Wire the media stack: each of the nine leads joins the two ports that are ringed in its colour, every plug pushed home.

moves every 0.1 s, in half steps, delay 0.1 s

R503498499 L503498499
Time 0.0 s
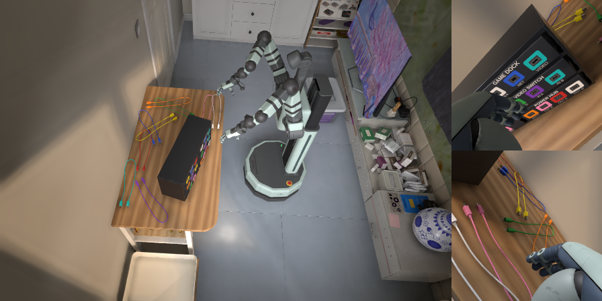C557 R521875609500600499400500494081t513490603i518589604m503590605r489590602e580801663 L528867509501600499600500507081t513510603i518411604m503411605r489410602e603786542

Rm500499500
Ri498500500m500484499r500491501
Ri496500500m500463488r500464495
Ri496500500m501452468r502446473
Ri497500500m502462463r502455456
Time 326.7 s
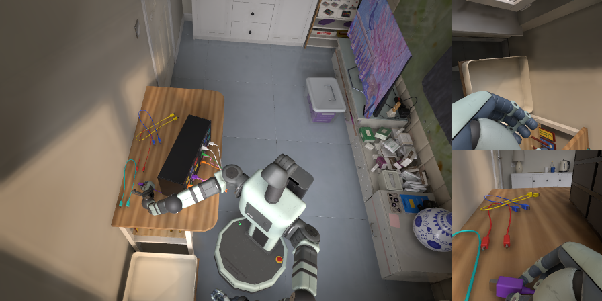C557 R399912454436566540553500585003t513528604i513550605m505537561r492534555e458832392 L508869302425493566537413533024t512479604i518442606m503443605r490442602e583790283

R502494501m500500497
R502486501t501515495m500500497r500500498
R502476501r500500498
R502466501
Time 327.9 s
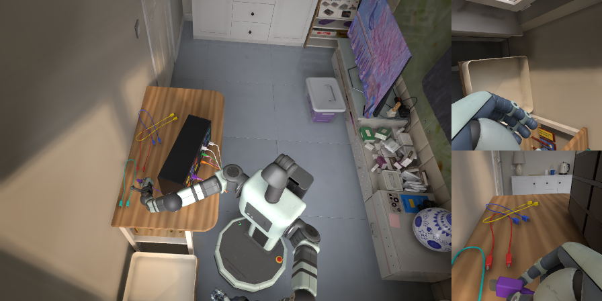C557 R399901453436566540553500585002t512528605i514549606m506538553r492535548e458821389 L508869302425493566537413533024t512479604i518442606m503443605r490442602e583790282

Rr499501499
R504498501
hold
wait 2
R501494492499494497500
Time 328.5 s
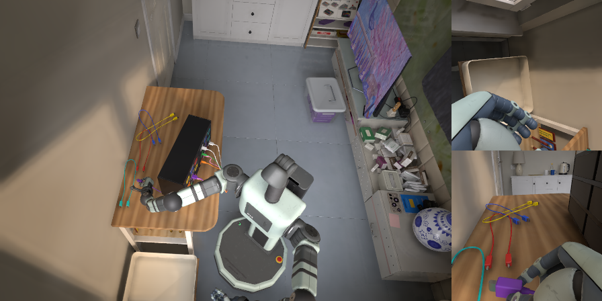C557 R399901454436566540553500585002t512528605i514549606m506538552r491536547e458821389 L508869302425493566537413533024t512479604i518442606m503443605r490442602e583790283

R499488482498488495500
R496480468497478490500t503516495
R495474455498468488500
R494468441495460485500
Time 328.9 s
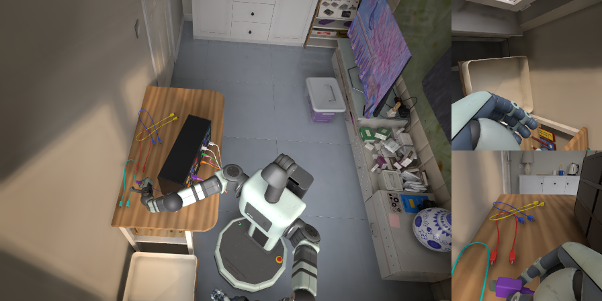C557 R398899449435569533545499589002t512528605i514549606m506538552r491536547e459817387 L508869302425493566537413533024t512479604i518442606m503443605r490442602e583790283

R495462431495456481500
R505460429491456479500
R514460428487458478500
R527460429486466477500e536422486
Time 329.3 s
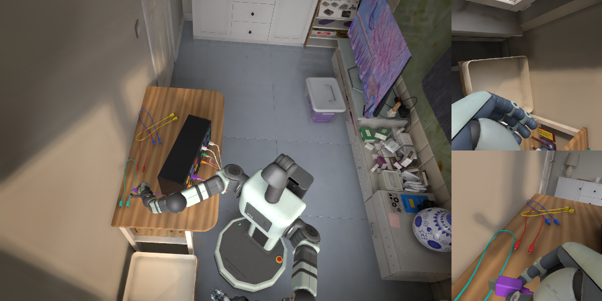C557 R397892434438578509514500599002t513528605i514549606m506538552r491536547e464804381 L508869302425493566537413533024t512479604i518442606m503443605r490442602e583790283

R539460430482474475500e538424492
R552464435479484477500
R561466440477492478500
R567468445475500477500
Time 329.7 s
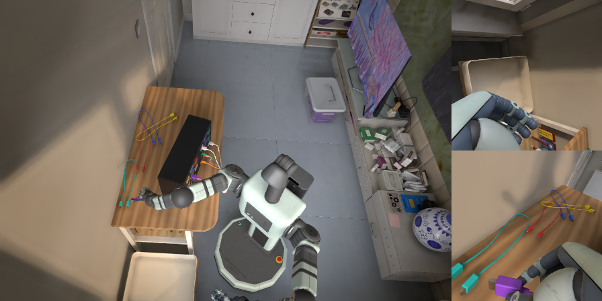C557 R406884418453587487495512599002t513528605i514549606m506538552r491536547e472786380 L508869302425493566537413533024t512479604i518442606m503443605r490442602e583790283

R571470451474506474500
R577474453473510476500
R578474456475512477500
R580474457475516477500
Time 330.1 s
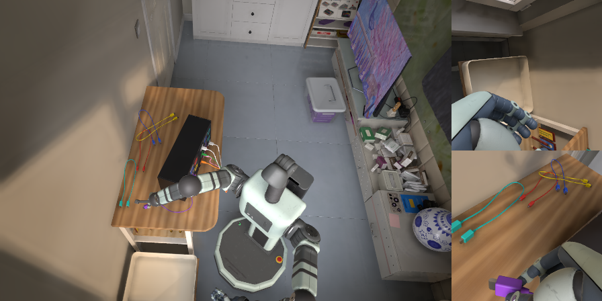C557 R424877405470590468503534594002t513528605i514549606m506538552r491536547e482768388 L508869302425493566537413533024t512479604i518442606m503443605r490442602e583790282

R581476459475518477500
R583478460475520477500
R581478464474522479500e527464539
R576480468478522480500e524470538
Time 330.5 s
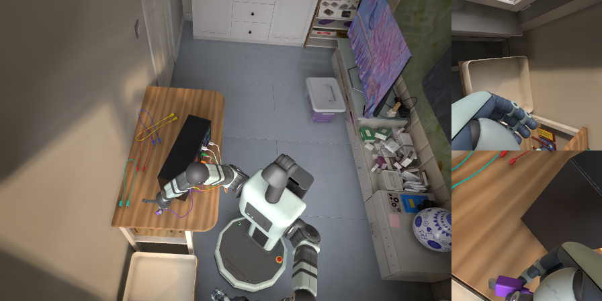C557 R439872396479588457519547586002t513528605i514549606m506538552r491536547e488760395 L508869302425493566537413533024t512479604i518442606m503443605r490442602e583790282

R565482472483520484500e518478535
R548488478486514488500e510486528
R529492488490508492500
R512496496
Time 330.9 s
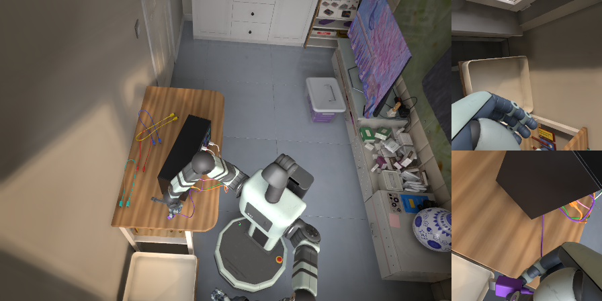C557 R454868389482583447537555575002t513528605i514549606m506538552r491536547e492755402 L508869302425493566537413533024t512479604i518442606m503443605r490442602e583791282

R504498500
hold
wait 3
R499500502
R499500504
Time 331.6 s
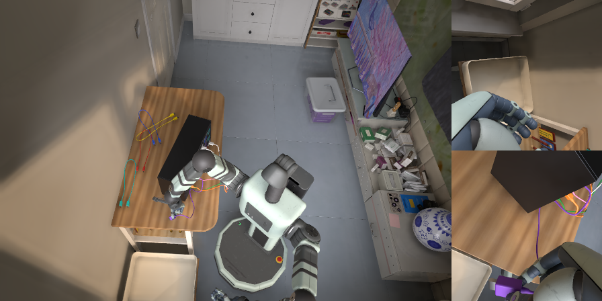C557 R455868389483583446539556573002t513528605i514549606m506538552r491536547e493754403 L508869302425493566537413533024t512479604i518442606m503443605r490442602e583790282

hold
hold
hold
B497500497
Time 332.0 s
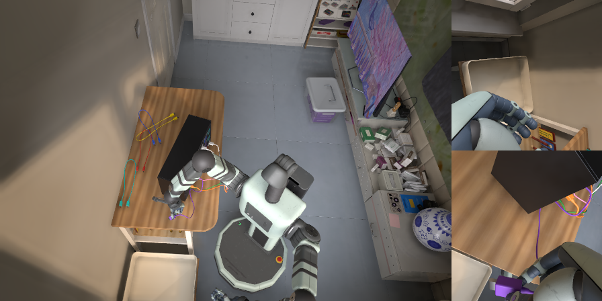C557 R455868389483583446539556573002t513528605i514549606m506538552r491536547e493754404 L508869302425493566537413533024t512479604i518442606m503443605r490442602e583790282

B489501489
B478503477
B466506465
B456508455
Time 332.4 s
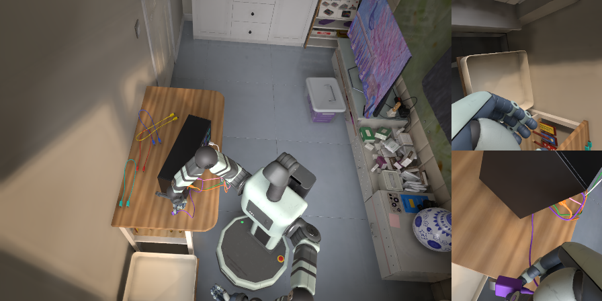C557 R461868402480583448544555571002t513528605i514549606m506538552r491536547e500754415 L509869312429493570539413530024t512479604i518442606m503443605r490442602e583790288

B447509447
B441510441
B438511436
B436512434
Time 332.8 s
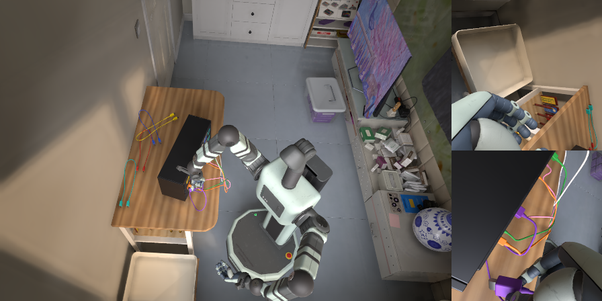C557 R481868432472583451554556563002t513528605i514549606m506538552r491536547e518754435 L515869336441493580543413524024t512479604i518442606m503443605r490442602e584790298

B438511436
B441511440
B445510443
B454508452
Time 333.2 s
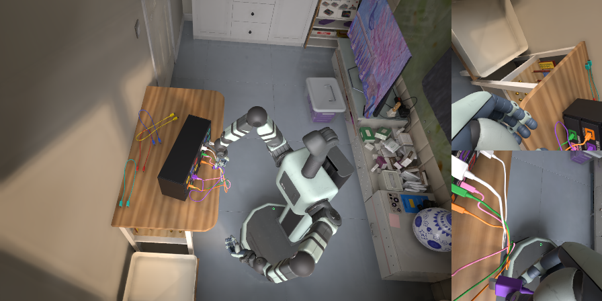C557 R516868468462582458566556550002t513528605i514549606m506538552r491536547e556754466 L529869368459493591547413515024t512479604i518442606m503443605r490442602e588791318

B462506461
B473504472
B484502483
hold
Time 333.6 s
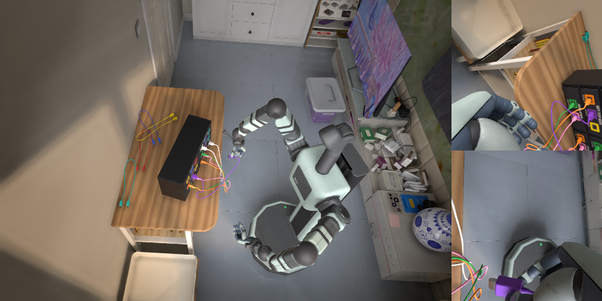C557 R533868481458582462570556544002t514528605i514549606m506538552r491536547e571755474 L536869379467493594549413510024t512479604i518442606m503443605r490442602e591791324

hold
hold
hold
hold
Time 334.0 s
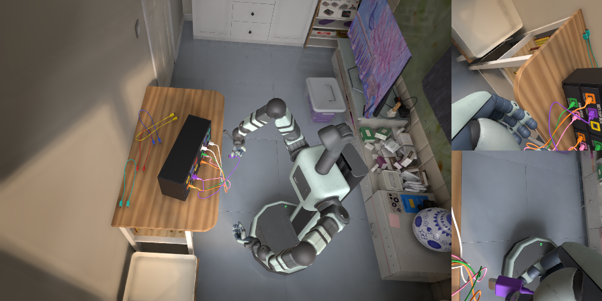C557 R532868481459583462571555544002t513528605i514549606m506538552r491536547e572755475 L535869379468493594548413510024t512479604i518442606m503443605r490442602e591791325

hold
hold
hold
hold
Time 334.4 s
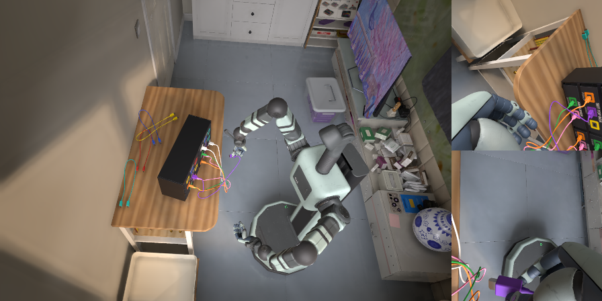C557 R533868481458583462570556544002t513528605i514549606m506538552r491536547e573754475 L536869379467493594549413510024t512479604i518442606m503443605r490442602e591790325

hold
R496498509500504504500
R488498519503508510500
R476500533505514519500
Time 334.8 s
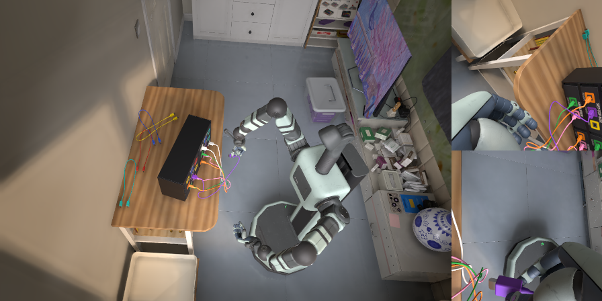C557 R532868482456582463570557543002t513528605i514549606m506538552r491536547e573754476 L536869379468493594549413510024t512479604i518442606m503443605r490442602e591790325

R462504545505520526500 L502498501
R452508556502524533500
R445514562499524539500
R447526556492520542500
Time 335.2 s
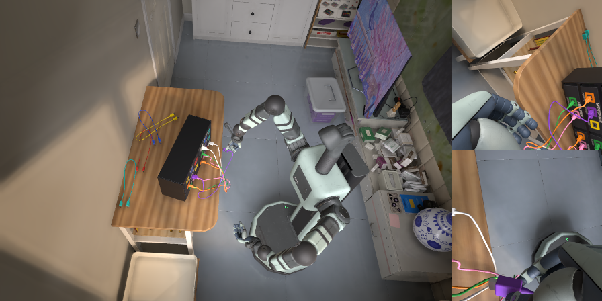C557 R521869493435571473562570534002t513528605i514549606m506538552r491536547e571756481 L536869379468493594549413510024t512479604i518442606m503443605r490442602e591790325

R451534547484512541500
R456540540473504539500
R461546532468496537500
R469548524465490533500
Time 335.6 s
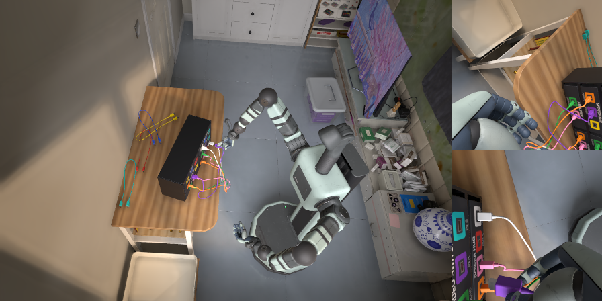C557 R510876502416544470541590517002t513528605i514549606m506538552r491536547e566765501 L536869379468493594548413510024t512479604i518442606m503443605r490442602e591790325

R474542517465488527500
R480534511468488521500
R484528507474490516500
R490518503483492510500
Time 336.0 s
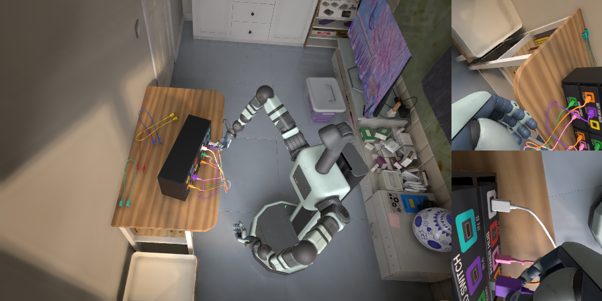C557 R503884506413519455523597496002t513528605i514549606m506538552r491536547e568784524 L536869380468493594548413510024t512479604i518442606m503443605r490442602e591790325

R496508500489496506500
R500504500494498504500
hold
hold
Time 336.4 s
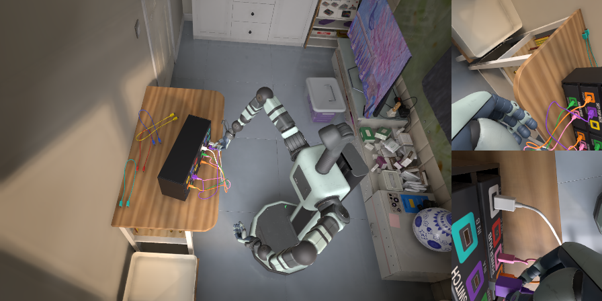C557 R502886506413511451518598490002t514528605i514549606m506538552r491536547e569793530 L536869380468493594548413510024t512479604i518442606m503443605r490442602e591790325

hold
Rt503516494
R501496498
R501496496
hold
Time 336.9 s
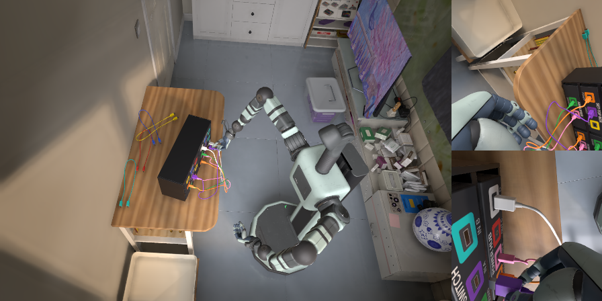C557 R502886506413511451518598490002t514528605i514549606m506538552r491536547e569793530 L536869380468493594548413510024t512479604i518442606m503443605r490442602e591790325

R503496497
hold
hold
R498498499506500502500
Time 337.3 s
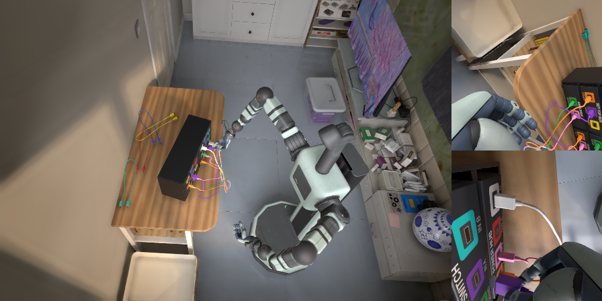C557 R502886506413511451518598490002t515528605i514549606m506538552r491536547e569792530 L536869380468493594548413510024t512479604i518442606m503443605r490442602e591790325

R495500502512498503500
R492500503516498504500
R490498503513498505500t500516494
R490498503507498503500
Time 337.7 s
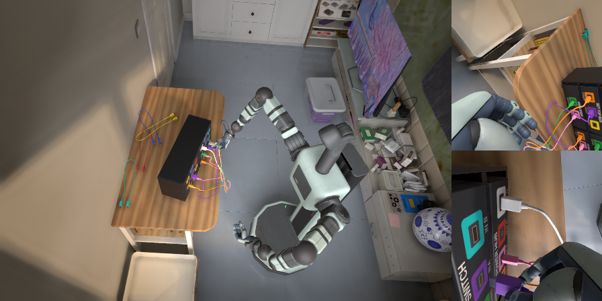C557 R500886507414513451517599497002t515528605i514549606m506538552r491536547e568791529 L536869380468493594548413510024t512479604i518442606m503443605r490442602e591790325

R492498503504500501500
R495498502
R498496499
R500496500
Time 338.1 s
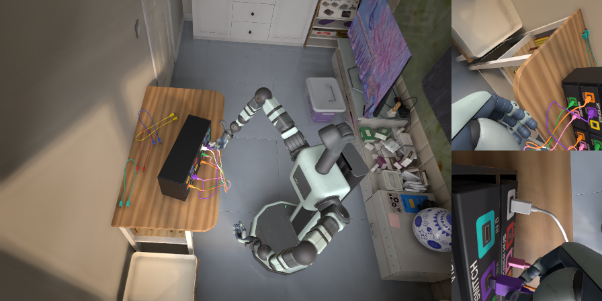C557 R498886507414514452515599501002t515528605i514549606m506538552r491536547e567792528 L536869380468493594548413510024t512479604i518442606m503443605r490442602e591790325

R498496499
hold
R500496500
R499498502
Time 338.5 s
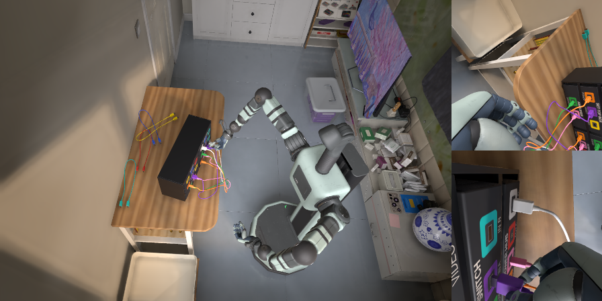C557 R498886507414514452515599501002t514529604i514549606m506538552r491536547e567792528 L536869380468493594549413510024t512479604i518442606m503443605r490442602e591790325

R497500501
hold
R497496501
R495494502
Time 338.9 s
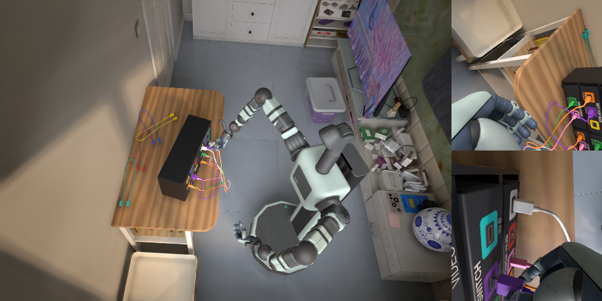C557 R498886507414514452515599501002t514529604i514549606m506538552r491536547e567792528 L536869380468493594549413510024t512479604i518442606m503443605r490442602e591790325

R493494501
hold
Rt502514495
hold
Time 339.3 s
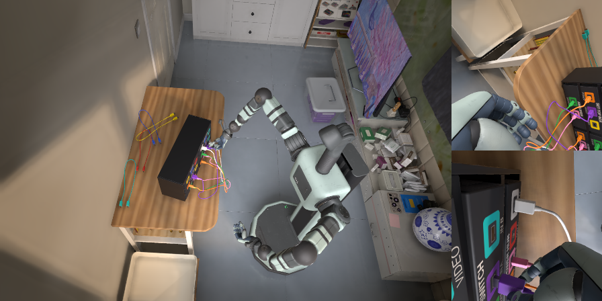C557 R497886507414514452516599501002t513530604i514550606m506538552r491536547e567792528 L536869380468493594549413510024t512479604i518442606m503443605r490442602e591790325

hold
R498496499497500503500
R500496500
R500496500500500500500
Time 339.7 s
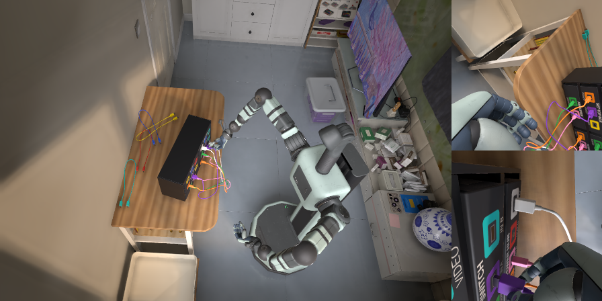C557 R497886507414513451515599499002t513530604i514550606m506538552r491536547e567792528 L536869380468493594549413510024t512479604i518442606m503443605r490442602e591790325

R501494498504500500500
R498494499497500503500
R497498501490500504500
R499500504495500502500
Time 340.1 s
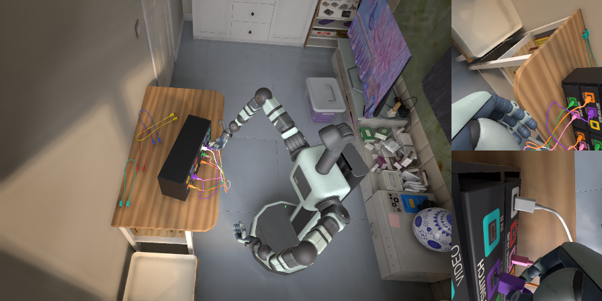C557 R497886507414512451515599497002t514529604i514549606m506538552r491536547e567792528 L536869380468493594549413510024t512479604i518442606m503443605r490442602e591790325

R499500504504500501500
hold
R496496499
hold
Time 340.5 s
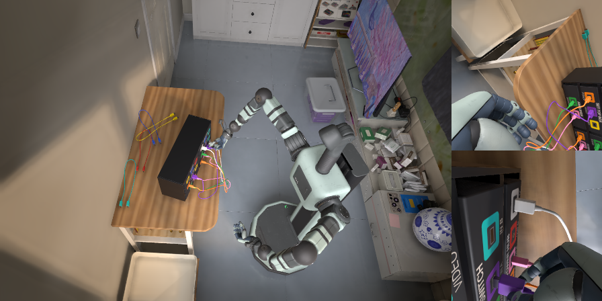C557 R497886508414511451514599498002t513530604i514550606m506538552r491536547e567793529 L536869380468493594549413510024t512479604i518442606m503443605r490442602e591790325

R496496500500500500500
hold
hold
R498498499
R501498498502500501500
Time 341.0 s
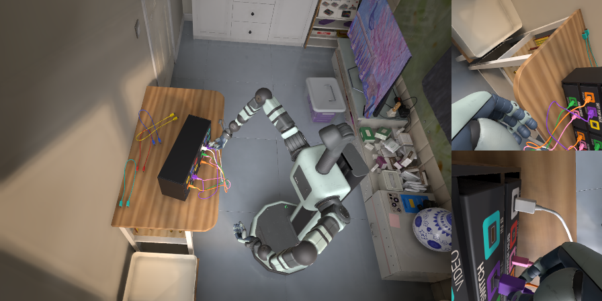C557 R497886507414512451515599498001t513530604i514550606m506538552r491536547e567793529 L536869380468493594549413510024t512479604i518442606m503443605r490442602e591790325

R501498498507500499500
R500498500512500498500
R499500497497500503500
R496500494480500507500
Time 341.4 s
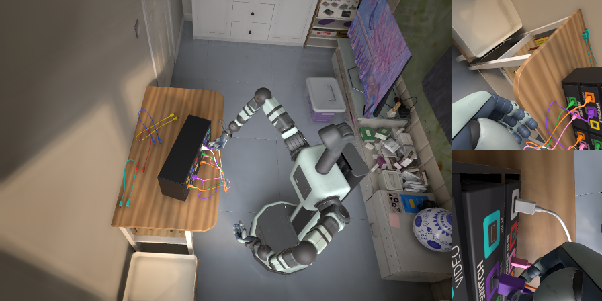C557 R497886507414515451516599502002t513529604i514549606m506538552r491536547e566791527 L536869380468493594549413510024t512479604i518442606m503443605r490442602e591790325

R497496501488500504500
R501492507504500500500
R500492504509500499500t504513495
R496496499
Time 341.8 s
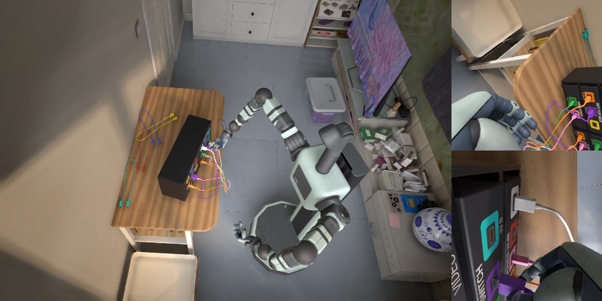C557 R497886508414510451514599496001t512530604i514550606m506538552r491536547e568794530 L536869380468493594549413510024t512479604i518442606m503443605r490442602e591790325

hold
R495498502500502500500
hold
hold
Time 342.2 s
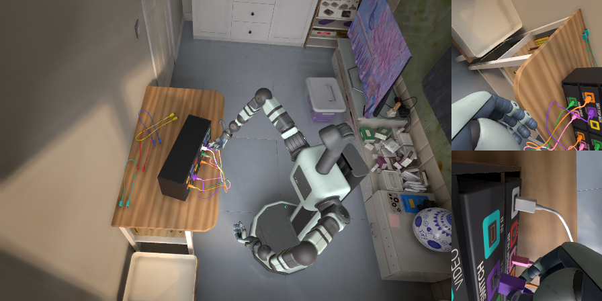C557 R497886507414512451515599498002t513529604i514549606m506538552r491536547e567793529 L536869380468493594549413510024t512479604i518442606m503443605r490442602e591790325

hold
R492496503t505521491i504476488m500500501
R489496506t505527487i505470483
R488494508t506528487i506470483
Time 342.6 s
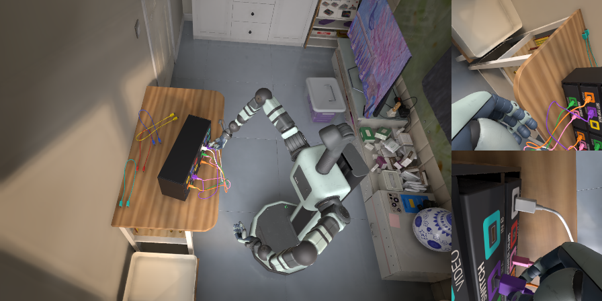C557 R496886507414512451515599497001t512530604i513549605m506538553r491536547e567793529 L536869380468493594549413510024t512479604i518442606m503443605r490442602e591790325

R486494507
Rm500500499
R487496506
R489496506
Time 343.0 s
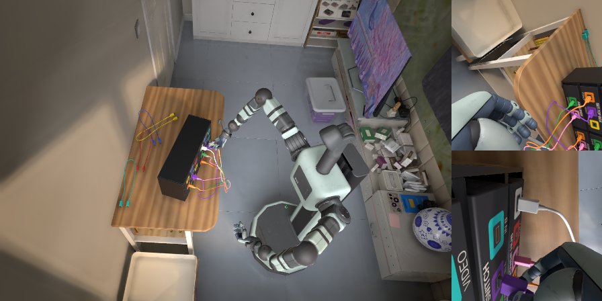C557 R496886508414512451515599497001t511530604i513549605m506538553r491536547e567793529 L536869379468493594549413510024t512479604i518442606m503443605r490442602e591790325

hold
R489496506
R485498509499500504500
R485500511496500505500
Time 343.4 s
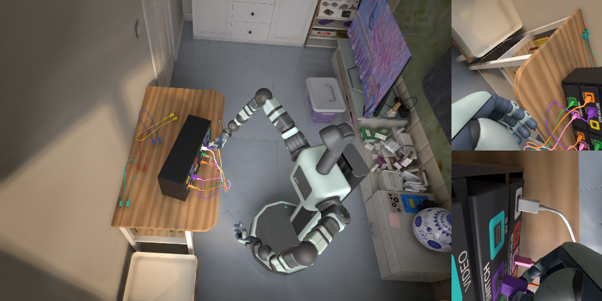C557 R496886508414512451515599497001t511530604i513549605m506538552r491536547e567794529 L536869379468493594549413510024t512479604i518442606m503443605r490442602e591791325

R485500511
R485498509t511527486
R488494508
R489492511
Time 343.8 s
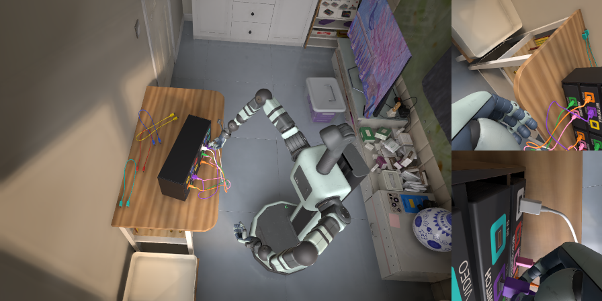C557 R495886508414510450514599495000t508531603i513549605m506538552r491536547e567796530 L536869379468493594549413510024t512479604i518442606m503443605r490442602e591791325

R489492511
R489492511
Rt513525488
hold
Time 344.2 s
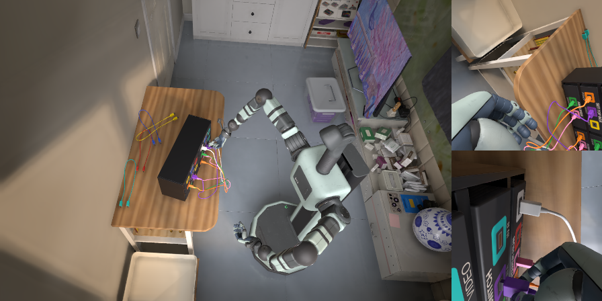C557 R496886509414510450515599495000t509532603i513550606m506538552r491536547e568795530 L536869379468493594549413510024t512479604i518442606m503443605r490442602e591791325

R487496506
R486496503
hold
R485496505499502502500
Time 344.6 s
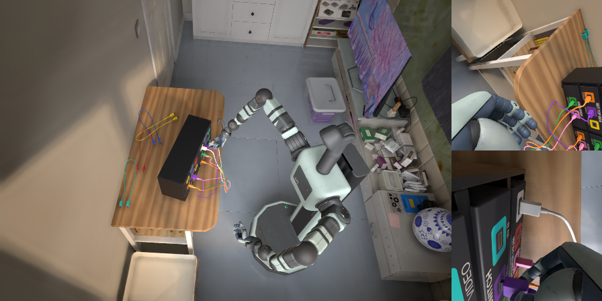C557 R496886509414510450514599495000t509531603i513550606m506538552r491536547e567795530 L536869379468493594549413510024t512479604i518442606m503443605r490442602e591791325

hold
hold
R483496504499502504500t507530484i507467480
R481498503496502505500t508532481i508464477
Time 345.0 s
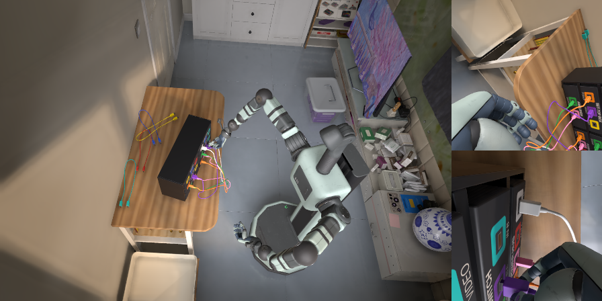C557 R495886509414510450515599494000t509532603i513550606m506538552r491536547e568796531 L536869379468493594549413510024t512479604i518442606m503443605r490442602e591791325

R481496503496502505500t509532481
Ri508464476
R488492504t512530483
R490490504t512530483i508462476
